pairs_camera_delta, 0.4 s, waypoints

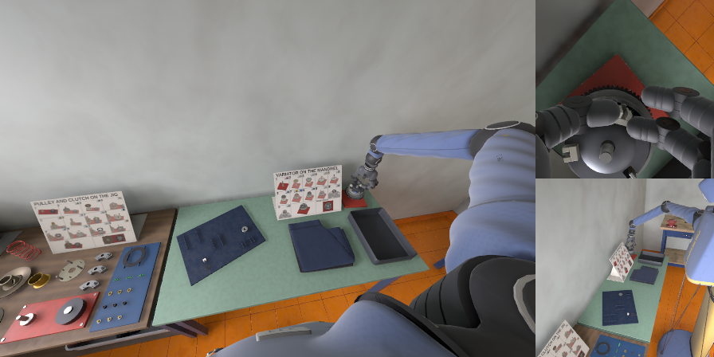R 613 40 1164, 18 58 79, 76 43 -49, 12, tips 0 -16 159, 15 25 165, -15 13 160. Base. Camera 1735, -1 -72 -69

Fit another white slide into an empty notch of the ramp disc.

position x=+0 y=+1 z=+1 grip=+11 thumb thumb_x=+0 thumb_y=-6 thumb_z=+0 index index_x=+0 index_y=+3 index_z=-2 middle middle_x=+0 middle_y=+7 middle_z=+0 | base forward=+0 left=+0 turn_left=+0.0
